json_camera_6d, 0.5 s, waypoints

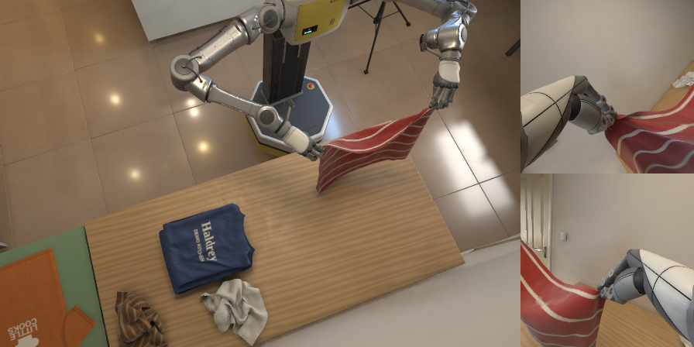R 214 -80 1380, 65 33 68, 44 57 -70, 0, tips 17 45 135, 27 53 135, 7 52 136, -11 51 132. L 608 -240 1330, -7 81 59, 13 -58 81, 0, tips 18 -45 133, 27 -51 135, 5 -54 136, -11 -52 132. Base. Camera 2459, 0 -33 -94
{"right": {"position": [0.214, -0.080, 1.380], "rotation": [0.619, -0.752, -0.225, 0.436, 0.568, -0.698], "gripper": 0.000, "thumb": [0.017, 0.045, 0.135], "index": [0.027, 0.053, 0.135], "middle": [0.007, 0.052, 0.136], "ring": [-0.011, 0.051, 0.132]}, "left": {"position": [0.608, -0.240, 1.330], "rotation": [-0.989, -0.136, 0.065, 0.133, -0.576, 0.807], "gripper": 0.000, "thumb": [0.018, -0.045, 0.133], "index": [0.027, -0.051, 0.135], "middle": [0.005, -0.054, 0.136], "ring": [-0.011, -0.052, 0.132]}, "base": [0.000, 0.000, 0.000]}

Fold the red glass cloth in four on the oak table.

{"right": {"position": [0.158, -0.096, 1.329], "rotation": [0.717, -0.696, -0.025, 0.437, 0.478, -0.762], "gripper": 0.000, "thumb": [0.020, 0.069, 0.125], "index": [0.022, 0.040, 0.130], "middle": [0.006, 0.045, 0.132], "ring": [-0.011, 0.052, 0.131]}, "left": {"position": [0.611, -0.249, 1.382], "rotation": [-0.983, -0.068, -0.172, -0.099, -0.589, 0.802], "gripper": 0.000, "thumb": [0.019, -0.062, 0.126], "index": [0.022, -0.040, 0.130], "middle": [0.006, -0.048, 0.132], "ring": [-0.011, -0.052, 0.132]}, "base": [0.000, 0.000, -0.001]}
